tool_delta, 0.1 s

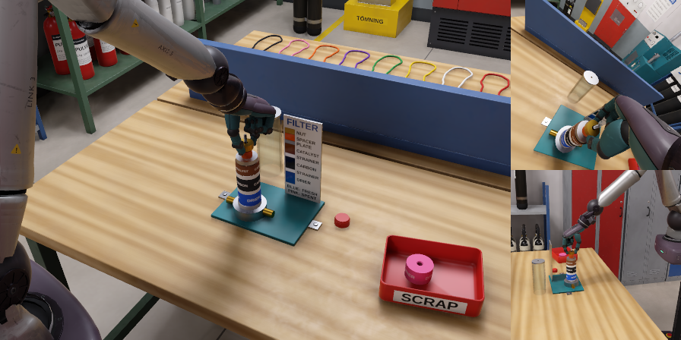R -44 582 894, -1 100 -1, 60 1 80, 12, tips 15 28 124, 15 65 125, 7 45 63, -10 42 57, -22 41 51. Base. Camera 762, -3 59 81, 100 5 0

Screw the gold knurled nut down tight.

R502499499499500543488t505517495i503482495m500500500r500502499l500501499
